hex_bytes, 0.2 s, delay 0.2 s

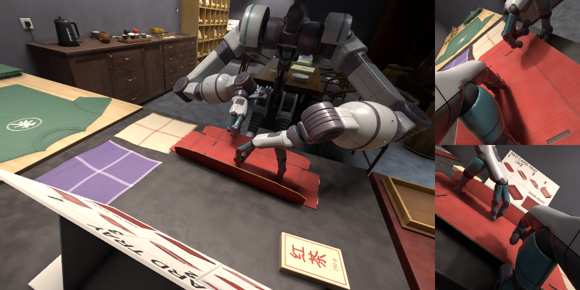R 112 429 701, -11 94 -32, -30 -34 -89, 27, tips 25 25 133, 25 91 135, 8 54 93. L 188 431 518, -4 100 -1, 89 3 -45, 119, tips 23 13 150, 30 -128 154, 6 -130 155. Base. Camera 1271, 5 56 83, 100 -10 0

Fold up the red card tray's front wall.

7F985C7D0800800800C5E80080080080080080080080080080080080080080080018B800800800800800800800800800800800800
